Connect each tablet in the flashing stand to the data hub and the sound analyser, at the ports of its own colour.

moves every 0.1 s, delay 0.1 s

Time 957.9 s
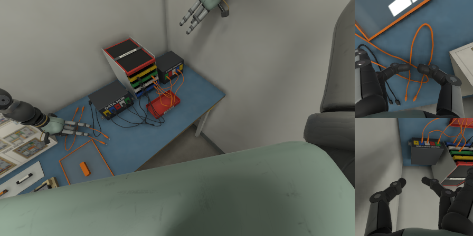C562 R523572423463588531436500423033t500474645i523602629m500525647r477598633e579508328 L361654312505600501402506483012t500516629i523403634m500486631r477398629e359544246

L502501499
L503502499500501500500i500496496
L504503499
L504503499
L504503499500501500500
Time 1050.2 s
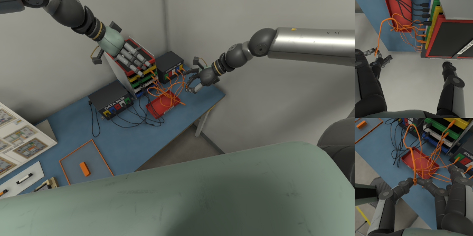C562 R513611355431573502503499600003t500491645i523577645m500512647r477581644e623536311 L456582369542584534437499578126t500575645i523399631m500427646r477397629e384510281

R497489500511492498500 L508504492507509504500t500493500m500508500
R497483502516488496500 L511506489511513507500t500490500m500511500
R496478503522483493500 L514509486514518509500t500489500m500511500
R495473503526479490500e490477505 L519513483517523512500t500491499m500511500
R495469505529475488500e490472504 L522516480521527516500t500492499m500511500
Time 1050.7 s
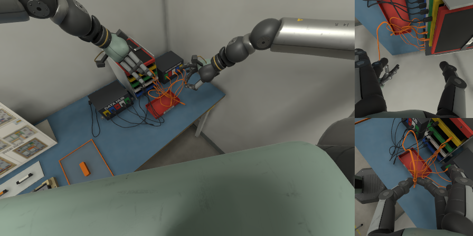C562 R512604356435575508484476596003t500491645i523577645m500512647r477581644e621532311 L461585365541583539455481587110t500566645i523402633m500438647r477397629e384509280

R496467506530473487500 L524517478523529518500t500494499m500511500
R497467507530473487500 L526517477523530519500t500494500m500511500
R499467507529474486500 L527518477523530520500t500493500m500512500e514497512
R500468507528474486500 L527519476524531521500t500492500m500512500e517496514
R501469508526475486500 L527519476524531521500t500491500m500512500e520498516
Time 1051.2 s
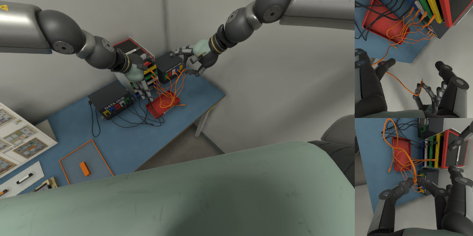C562 R510587361446581523436442550003t500491645i523577645m500512647r477581644e617518311 L474595355537578551518440578085t500556645i523402633m500454647r477397629e389507283

R503470508525477486500 L527519476524530522500t500491500m500512500
R504470508524478485500 L526519476525529523500t500491500m500512500e519514523
R505472508521479485500 L526518477524528523500t500491500m500511500e520521525
R504472509520479484500 L526519477524527525500t500491500m500505500
R504473509519480483500e491479494 L526519477524526527500t500491500m500504500
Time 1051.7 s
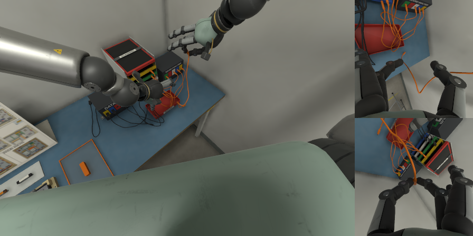C562 R512571366453580538412453490003t500491645i523577645m500512647r477581644e614508308 L489606343538568562576439521056t500545645i523402633m500471647r477397629e399510294

R505474508518481483500 L526518477523524527500t500489500
R505475507516483484500 L524516479521521525500t500488500
R504479506512486486500 L520514483517517521500t500498500m500502500
R502482504510489489500 L516511487513513517500t500497499i500497497m500507498r500501501
R501485502506493493500 L511508494508508511500t500498500i500495496m500499500r500500499
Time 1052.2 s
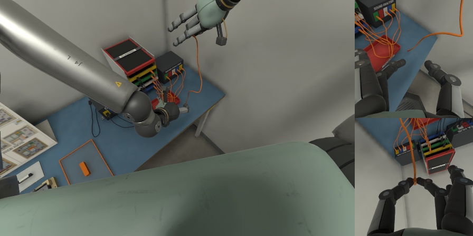C562 R515558371462578549414489450003t500491645i523577645m500512647r477581644e610498305 L502616333536560572593484466039t500532645i523402633m500475647r477397629e429513308

R500486501504495495500 L508506499505505506500t500495500m500499500
R499488500 L504505502503502503500t500495500
R498489499501499499500 L503505503502501502500t500499500i500497497m500501500r500498498
R499489499 L504504505t500497499i500500499m500507499r500498498
R499489498e497494497 L504503506t500499500i500499499m500500501r500496497
